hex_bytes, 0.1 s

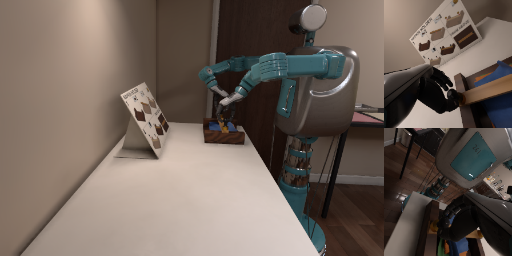R 186 312 1390, 0 100 -1, 89 -1 -46, 33, tips 15 22 124, 24 71 126, 7 71 126. L 180 311 1153, 0 100 1, 95 0 30, 33, tips 15 -23 124, 24 -70 125, 6 -71 125. Base. Camera 436, 1 30 95, 100 -4 0

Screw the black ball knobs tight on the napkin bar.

7F57F78017FE80268AA6A800800800800800800800800800800800800807810690A7B800800800800800800800800800800800800
